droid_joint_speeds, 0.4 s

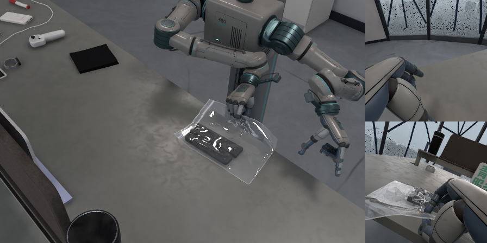R joints 92 -10 85 103 -10 114 -97, 410 268 34, 38 35 -86, 92 -4 40, 0, tips 17 39 104, 20 51 102, 7 33 70, -8 28 64, -17 31 56. L joints 150 116 56 121 8 105 -120, 463 550 106, 57 -4 -82, -14 -99 -4, 64, tips 15 10 122, 16 -103 119, 6 -36 87, -8 -31 78, -18 -32 71. Torso joints 577. Camera 1231 681 908, -55 -46 -70, -65 76 2

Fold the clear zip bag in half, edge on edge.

[-0.11, 0.09, 0.31, -0.17, 0.22, -0.15, -0.26, 1.00, 0.000, 0.000, 0.000, 0.000, 0.000, 0.000, 0.000, 0.000, 0.000, 0.000, 0.000, 0.000, 0.000, 0.000, 0.000, 0.00, 0.02, -0.01, 0.01, -0.01, -0.02, 0.01, 0.31, 0.000, 0.000, 0.000, 0.000, 0.000, 0.000, 0.000, 0.000, 0.000, 0.000, 0.000, 0.000, 0.000, 0.000, 0.000, 0.009]
